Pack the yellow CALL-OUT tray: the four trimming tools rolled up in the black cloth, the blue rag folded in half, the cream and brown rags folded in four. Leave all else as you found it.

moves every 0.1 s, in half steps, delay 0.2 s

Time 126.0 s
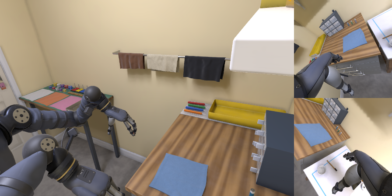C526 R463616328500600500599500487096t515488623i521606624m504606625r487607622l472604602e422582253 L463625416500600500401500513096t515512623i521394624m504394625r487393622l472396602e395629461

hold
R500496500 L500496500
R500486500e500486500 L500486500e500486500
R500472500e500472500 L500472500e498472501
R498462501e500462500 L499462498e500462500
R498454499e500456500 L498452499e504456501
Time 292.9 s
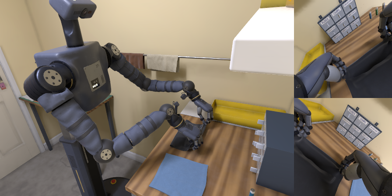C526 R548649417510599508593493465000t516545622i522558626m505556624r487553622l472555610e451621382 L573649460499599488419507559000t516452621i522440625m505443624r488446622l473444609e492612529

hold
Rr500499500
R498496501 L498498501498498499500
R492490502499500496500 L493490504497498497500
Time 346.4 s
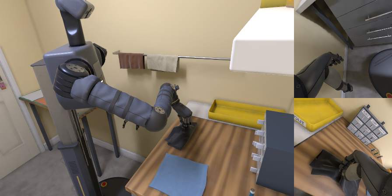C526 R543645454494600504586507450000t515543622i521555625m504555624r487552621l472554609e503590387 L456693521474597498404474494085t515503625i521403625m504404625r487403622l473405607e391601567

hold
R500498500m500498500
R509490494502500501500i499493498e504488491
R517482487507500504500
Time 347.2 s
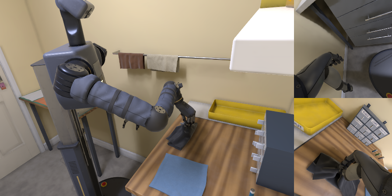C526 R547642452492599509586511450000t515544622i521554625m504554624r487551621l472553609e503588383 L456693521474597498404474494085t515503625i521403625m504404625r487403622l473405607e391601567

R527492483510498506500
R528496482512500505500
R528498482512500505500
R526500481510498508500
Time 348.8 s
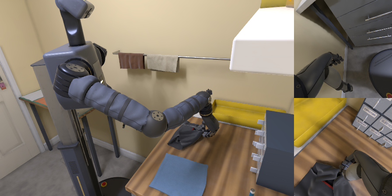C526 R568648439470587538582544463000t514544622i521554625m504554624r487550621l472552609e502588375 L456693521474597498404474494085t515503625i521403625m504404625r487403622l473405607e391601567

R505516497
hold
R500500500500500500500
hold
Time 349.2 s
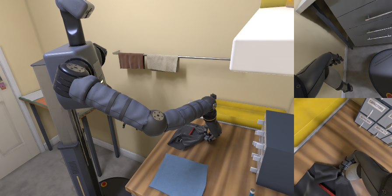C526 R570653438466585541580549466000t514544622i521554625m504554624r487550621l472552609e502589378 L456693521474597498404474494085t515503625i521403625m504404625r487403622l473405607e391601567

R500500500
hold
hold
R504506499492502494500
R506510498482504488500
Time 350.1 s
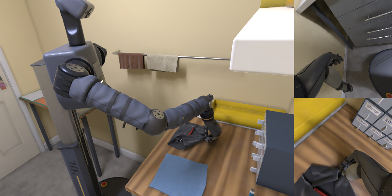C526 R572655437474591531583537458000t515543622i521554625m504554625r487551621l472553609e502589379 L456693521474597498404474494085t515503625i521403625m504404625r487403622l473405607e391601567

R507496494t500489501i500509500m500507500r500509500l499509500
R509492494t500495500i500504500m500503500r500505500l499507500
R509484494t500494500i500506500m500506500r500507500l500508500
R507474496t500497500r500504500
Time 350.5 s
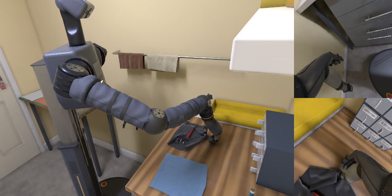C526 R573654436477593529584534457016t515531624i521562625m504562625r487562622l472563609e502589380 L456693521474597498404474494085t515503625i521403625m504404625r487403622l473405607e391601567

R497464497495506495500t500495500i500505500m500505500r500506500l501506500
R483458498489510488500
R464456503486512485500t500495500i500505500m500505500r500505500l500505500e500486475
R446460506484516486500e498490476
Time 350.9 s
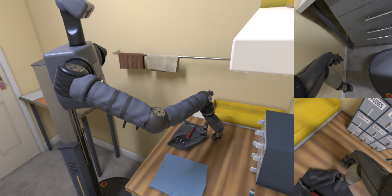C526 R573648435481594526583530453027t515526624i521568625m504568625r487569622l473571609e503586379 L456693521474597498404474494085t515503625i521403625m504404625r487403622l473405607e391601567

R430470508482516486500t500496500i500504500m500504500r500503500l500503500e495500483
R428480509484514486500e494506491
R454490506490510492500
hold
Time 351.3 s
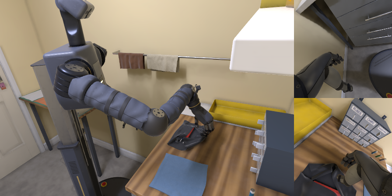C526 R561640436495599516580514442036t514522624i521573625m504573625r487573622l473575609e502585373 L456693521474597498404474494085t515503625i521403625m504404625r487403622l473405607e391601567

R498502501
hold
hold
L500500500e476510477
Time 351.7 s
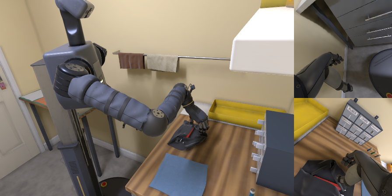C526 R558639436497599513578510439038t514521624i521573625m504573625r487574622l473575609e502585373 L456693521474597498404474494085t515503625i521403625m504404625r487403622l473405607e391601567

Le452520451
Le445522438
Le447522431
Le451522424
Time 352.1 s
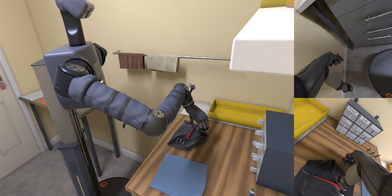C526 R558639437497599513578510439038t514521624i521573625m504573625r487574622l473575609e502586373 L456693521474597498404474494085t515503625i521403625m504404625r487403622l473405607e386603562

Le456522418
Le463520415
L498500501e469520413
Le476520409
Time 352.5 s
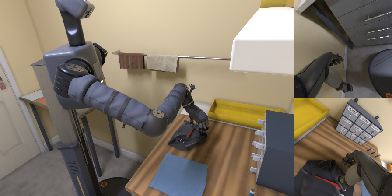C526 R558639436497599513578510439038t514521624i521573625m504573625r487574622l473575609e502586373 L456693521474597498404474494085t515503625i521403625m504404625r487403622l473405607e376608546

Le484518405
Le491516403
Le499516403
Le507514401
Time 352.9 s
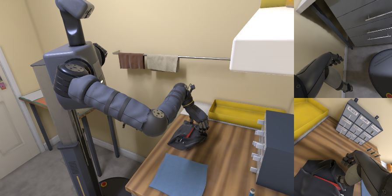C526 R558639436497599513578510439038t514521624i521573625m504573625r487574622l473575609e502586373 L456693521474597498404474494085t515503625i521403625m504404625r487403622l473405607e370612526

L500500500e514510412
Le511506447
hold
hold
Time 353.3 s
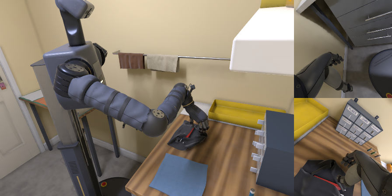C526 R558639436497599513578510439038t514521624i521573625m504573625r487574622l473575609e502586373 L456693521474597498404474494085t515503625i521403625m504404625r487403622l473405607e372615506

hold
hold
R501500502
R501500504500498500500 B500500498
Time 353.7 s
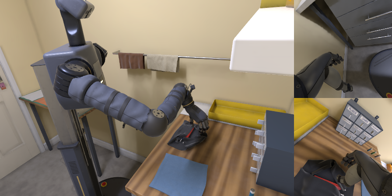C526 R558639437497599513578510439038t514521624i521573625m504573625r487574622l473575609e502586373 L456693521474597498404474494085t515503625i521403625m504404625r487403622l473405607e372615503

R502500506 L501500498 B500500496
R500500506 L503500497500502500500 B500500494
R500500508500498500500 L505500497 B500500491
R501500510 L505500497500502500500 B500500489
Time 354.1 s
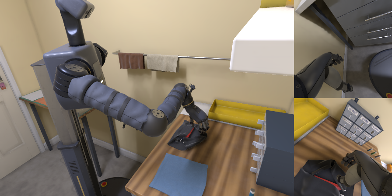C526 R558639436497599513579510439038t514521624i521573625m504573625r487574622l473575609e502586374 L457693520474597499403474495085t515503625i521403625m504404625r487403622l473405607e372615504

R502500514500498500500 L505500497 B500500487
R503500520500496500500 L503500497500502500500 B500500486
R503500526500494500500 L503500497 B500500484
R504500530500494500500 L503500497500502500500 B500500482
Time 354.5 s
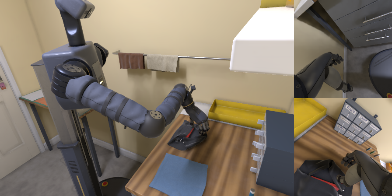C526 R557639434497599513577510438038t514521624i521573625m504573625r487574622l473575609e500586373 L460693518474597500403474500085t515503625i521403625m504404625r487403622l473405607e375616505

R504500530500494500500 L503500497 B500500481
R505500534500494500500 L503498497500502500500 B500500480
R506500538500492500500e511494526 B500500479
R505500542499492498500e511494528 L501500498 B500500478
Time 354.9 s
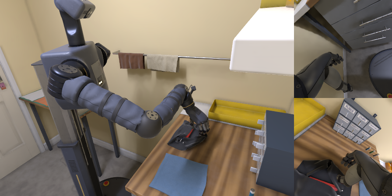C526 R557639432497599513577511437038t514521624i521573625m504573625r487574622l473575609e497586373 L464693514474597502404474506085t515503625i521403625m504404625r487403622l473405607e378616507

R505500542499492498500e510498530 L501500498 B500500477
R505498544502492499500e508498531 L501500498 B500500476
R505498544502492499500 L502500499500502500500 B500500476
R506500546500490500500 B500500477
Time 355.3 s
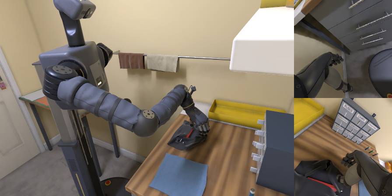C526 R557639431498599513576510436038t514521624i521573625m504573625r487574622l473575609e494585373 L469693510475597504404474513085t515503625i521403625m504404625r487403622l473405607e382617509

R506502548500490500500 B500500477
R506500548500490500500 B500500477
R506500546500492500500 B500500477
R506498546500492500500 B500500478
